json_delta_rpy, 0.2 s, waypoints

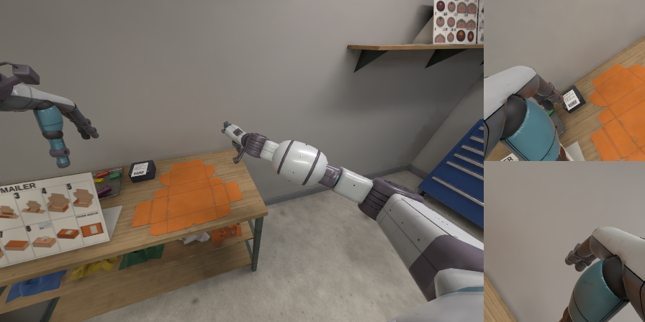R 890 -169 1101, 69 -6 -72, 67 42 61, 119, tips 21 -14 152, 30 130 154, 6 130 154. L 624 303 1304, 0 0 -100, -100 0 0, 119, tips 21 14 152, 30 -130 154, 6 -130 154. Base. Head -15 37. Camera 149 -23 1532, 77 -21 -60, -26 -97 0

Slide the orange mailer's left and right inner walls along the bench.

{"right": {"position": {"x": -12.0, "y": 8.0, "z": -34.0}, "rotation": {"roll": 9.4, "pitch": 9.7, "yaw": -4.7}, "thumb": {"thumb_x": -0.2, "thumb_y": 0.1, "thumb_z": 0.0}, "index": {"index_x": 0.1, "index_y": -0.1, "index_z": 0.0}, "middle": {"middle_x": -0.1, "middle_y": -0.1, "middle_z": 0.0}}, "left": {"position": {"x": 0.0, "y": 0.0, "z": -0.4}}, "base": {"forward": 0.0, "left": 0.1, "turn_left": 0.0}}
